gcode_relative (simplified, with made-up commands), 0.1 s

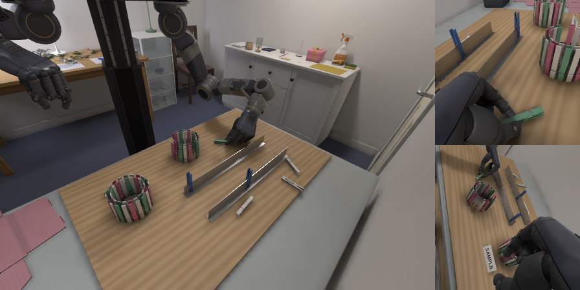R 403 -169 250, 0 0 -100, 36 93 0, 14, tips 15 26 124, 15 68 125, 7 44 74, -10 41 66, -21 39 59. L 420 296 23, -23 -48 -85, -87 49 -4, 0, tips 18 -36 125, 16 -55 126, 7 -45 63, -10 -42 56, -22 -42 51. Base. Camera 942 -14 473, -70 36 -61, 42 90 4

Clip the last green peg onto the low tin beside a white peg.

T1 G91 G1 X0.0 Y0.0 Z0.0 A0.0 B0.0 C0.0 S14.7
T2 G91 G1 X0.0 Y0.0 Z1.0
